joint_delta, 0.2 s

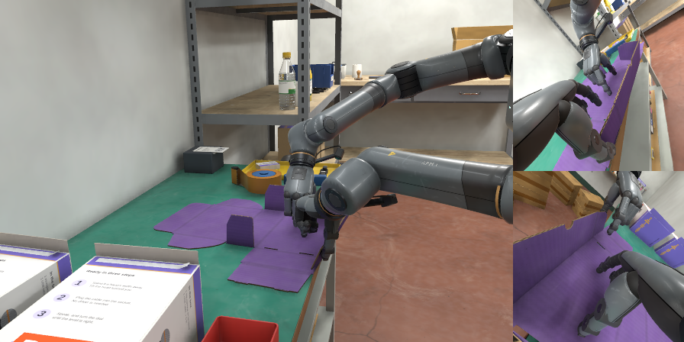R joints 69 35 -80 81 104 -44 -44, 573 34 776, 1 0 -100, 0 100 0, 62, tips 17 -7 123, 28 100 124, 6 44 74, -13 41 66. L joints 5 65 -23 118 83 -38 -29, 512 209 812, 16 -22 -96, -56 78 -28, 46, tips 17 -4 122, 27 -89 124, 6 -44 75, -13 -40 67. Torso joints 608. Base. Camera 365 1070 1199, 29 -92 -27, -96 -29 -3

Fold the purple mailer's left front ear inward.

R500486485486490496502497t500502501i500498501m500500499r500500500 L576474477444542441456501t500500500i500500500m500500500r500501500 T499 B500500500
